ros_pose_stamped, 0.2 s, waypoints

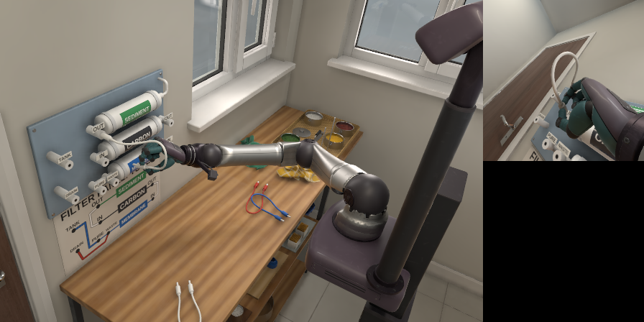R 635 249 421, 45 83 -32, 8 32 95, 4, tips 18 33 107, 19 58 109, 7 45 63, -10 42 56, -22 42 51. Camera -39 939 1108, 38 -73 -57, -85 -51 9
pose: {position: {x: 0.6346, y: 0.2493, z: 0.4207}, orientation: {x: 0.169, y: 0.794, z: 0.560, w: 0.168}}
gripper: {position: 0.0036}
thumb: {thumb_x: 0.0176, thumb_y: 0.0329, thumb_z: 0.1069}
index: {index_x: 0.0187, index_y: 0.0576, index_z: 0.1094}
middle: {middle_x: 0.0067, middle_y: 0.0453, middle_z: 0.0626}
ring: {ring_x: -0.0101, ring_y: 0.0424, ring_z: 0.0560}
little: {little_x: -0.0218, little_y: 0.0415, little_z: 0.0513}

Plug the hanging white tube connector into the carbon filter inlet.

pose: {position: {x: 0.6563, y: 0.2455, z: 0.4314}, orientation: {x: 0.177, y: 0.776, z: 0.551, w: 0.253}}
gripper: {position: 0.0000}
thumb: {thumb_x: 0.0185, thumb_y: 0.0475, thumb_z: 0.0982}
index: {index_x: 0.0213, index_y: 0.0419, index_z: 0.0992}
middle: {middle_x: 0.0067, middle_y: 0.0445, middle_z: 0.0631}
ring: {ring_x: -0.0102, ring_y: 0.0426, ring_z: 0.0556}
little: {little_x: -0.0213, little_y: 0.0411, little_z: 0.0517}
